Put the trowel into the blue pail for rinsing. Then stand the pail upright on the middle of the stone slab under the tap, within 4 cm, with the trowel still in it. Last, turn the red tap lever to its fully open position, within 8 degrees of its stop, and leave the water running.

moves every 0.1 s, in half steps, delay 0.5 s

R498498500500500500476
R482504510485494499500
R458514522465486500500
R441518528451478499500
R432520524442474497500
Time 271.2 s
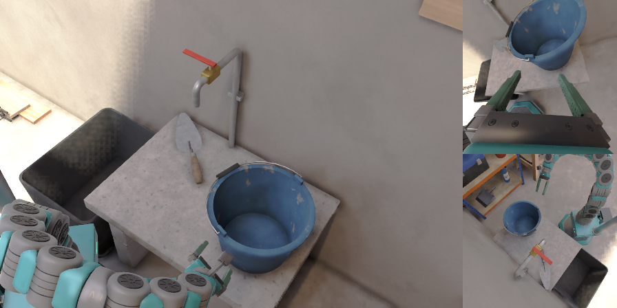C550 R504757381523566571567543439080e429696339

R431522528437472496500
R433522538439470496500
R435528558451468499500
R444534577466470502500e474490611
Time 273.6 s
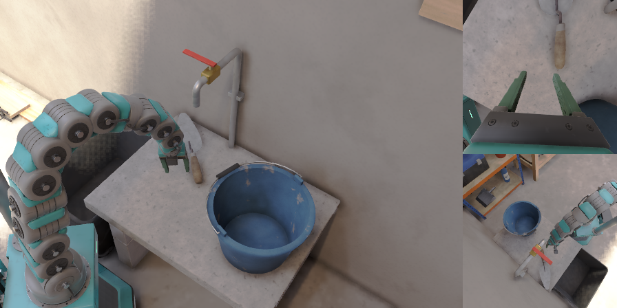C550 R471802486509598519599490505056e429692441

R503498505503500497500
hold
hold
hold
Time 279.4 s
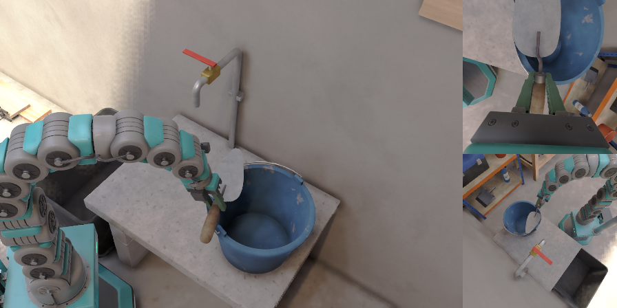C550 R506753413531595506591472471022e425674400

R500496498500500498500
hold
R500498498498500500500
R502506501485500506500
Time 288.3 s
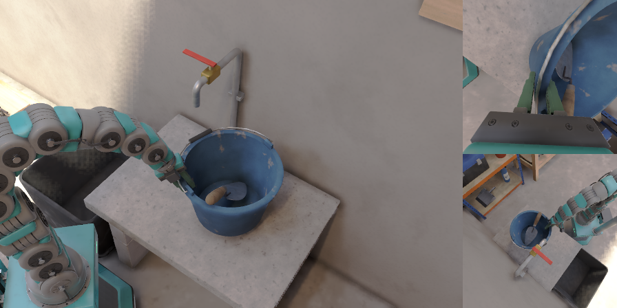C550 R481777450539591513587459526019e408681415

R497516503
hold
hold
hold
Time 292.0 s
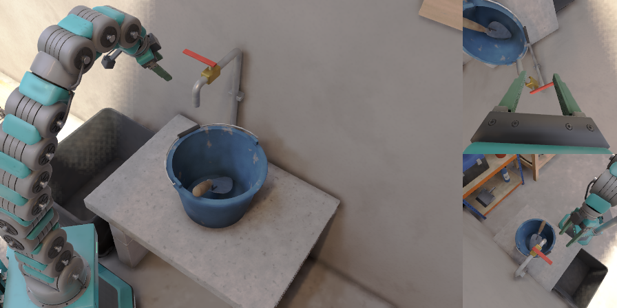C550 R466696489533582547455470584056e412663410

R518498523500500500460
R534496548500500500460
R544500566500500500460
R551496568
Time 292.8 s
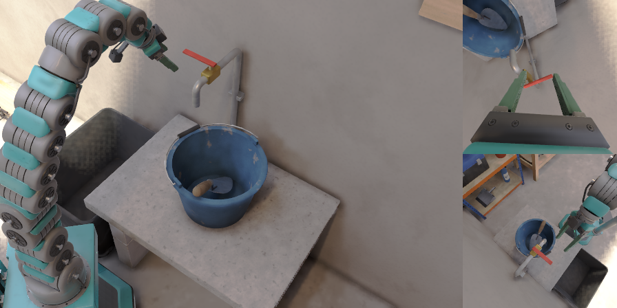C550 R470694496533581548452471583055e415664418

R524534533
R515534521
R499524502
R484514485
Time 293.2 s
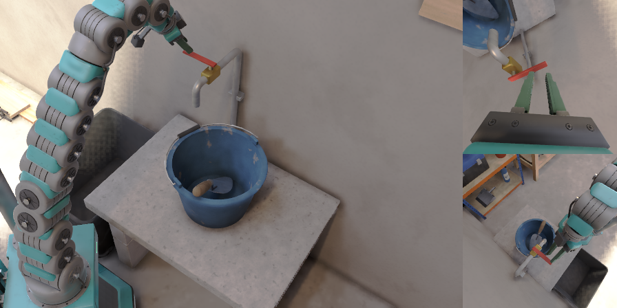C550 R481695511533581548452471583019e425669438

R472504467
R465500457
R468500450
R473500447
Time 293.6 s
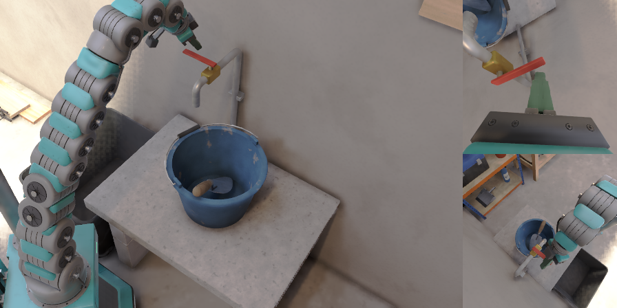C550 R487703520533581548452470583000e430674444

R485500444e491490445
R495500442e500494445
R501498442e501496451
R510498444e503498460
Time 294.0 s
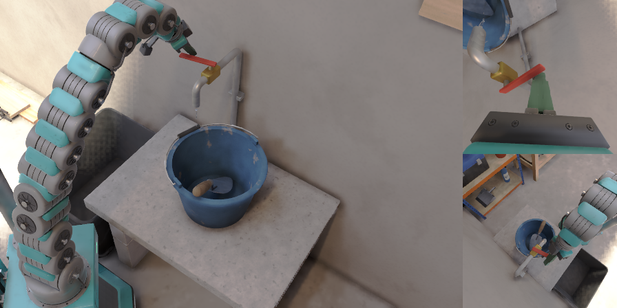C550 R482705514534581549452470582000e425670434

R514498454e505498470
R512498464e508498480
R511498475
R510498479
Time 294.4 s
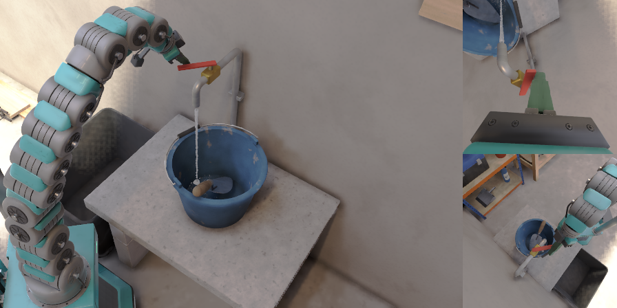C550 R479705503534580549452470582000e422667421

R507498486
hold
hold
hold
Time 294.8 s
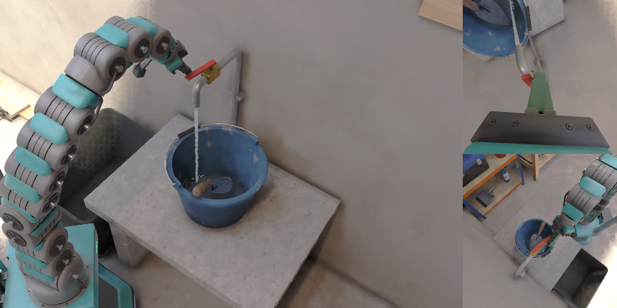C550 R482705494533581549452470582000e423667413

R473490500498502500540
R444480499498500500540
R426476472500500500540
R423478442500500500540
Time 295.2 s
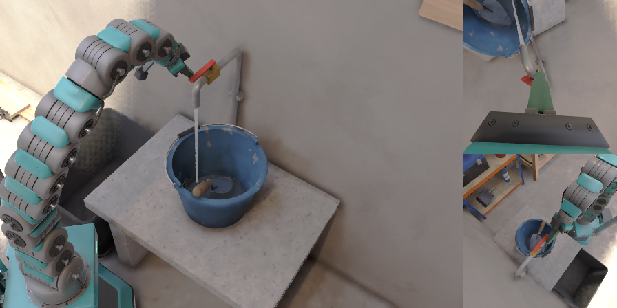C550 R483705491533581549452470582000e424667411

R426480421500500500540
R434486419500500500540
R448488428500500502540
R463494445499500502540e479502445
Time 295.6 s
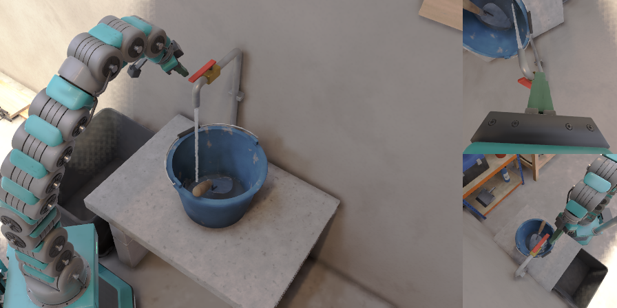C550 R477703491533581548452471583000e420666411

R481498470499498502540e493502471
R495498489e501500494
Re502500501
hold
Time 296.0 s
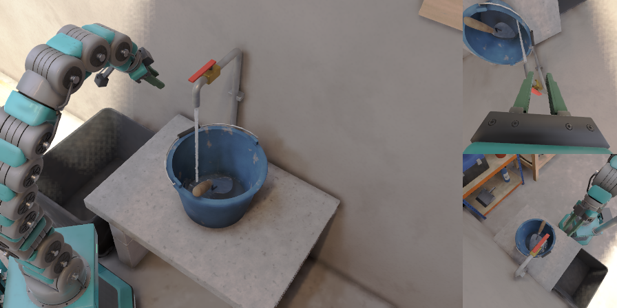C550 R461699476534580548452471583031e406664394

R500500498
hold
hold
hold
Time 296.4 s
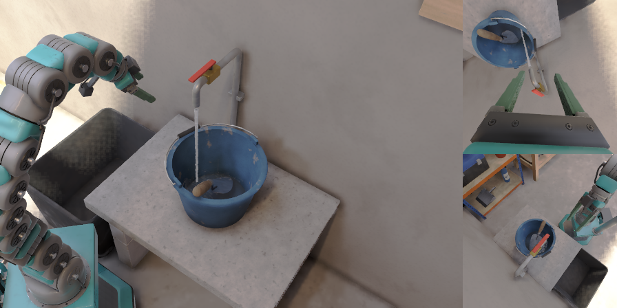C550 R456698469533581549452470582067e403664386

hold
hold
hold
hold
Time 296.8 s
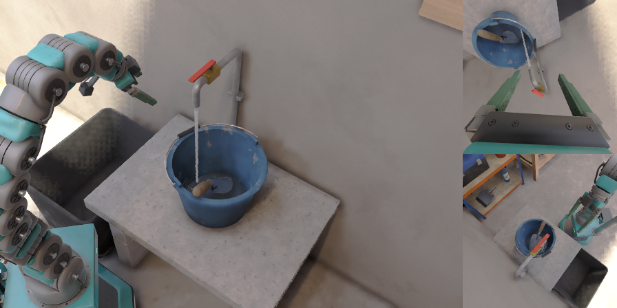C550 R455699469533581548452471582080e403664387

hold
hold
hold
hold
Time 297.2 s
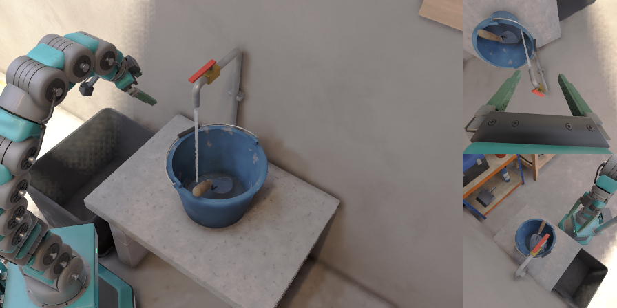C550 R455699469533581548452471582080e403664387

hold
hold
hold
hold
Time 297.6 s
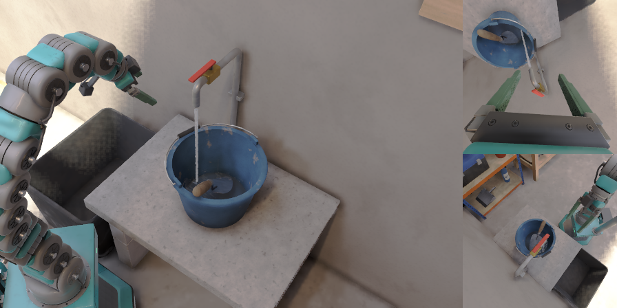C550 R455699469533581548452471582080e403664387

hold
hold
hold
hold
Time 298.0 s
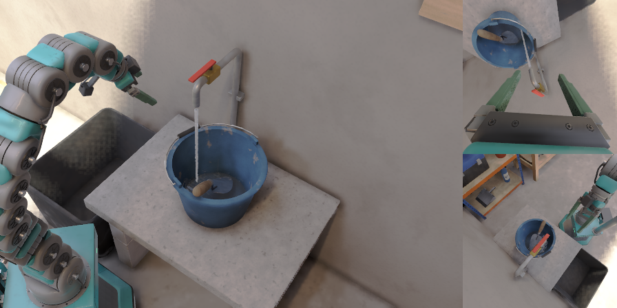C550 R455699469533581548452471582080e403664387

hold
hold
hold
hold
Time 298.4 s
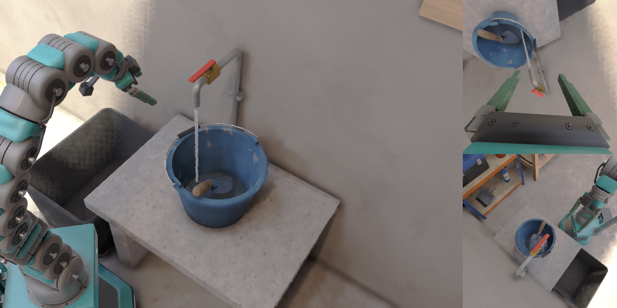C550 R455699469533581548452471582080e403664387

hold
hold
hold
hold
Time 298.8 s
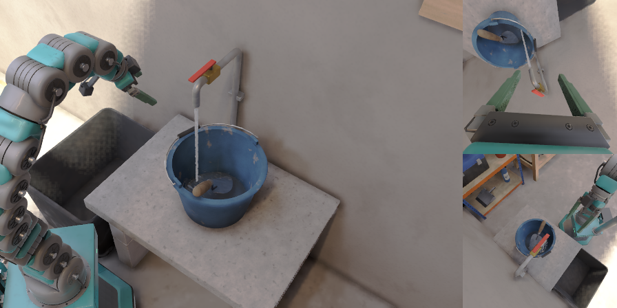C550 R455699469533581548452471582080e403664387

done
